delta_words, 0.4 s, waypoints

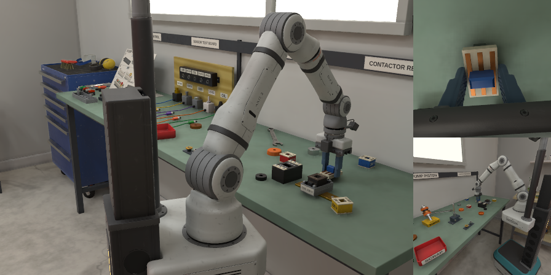R 409 538 1323, 0 100 -1, 57 -1 -82, 39. Camera 567, 0 30 95, 100 1 0

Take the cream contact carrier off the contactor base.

R down 5 close 10
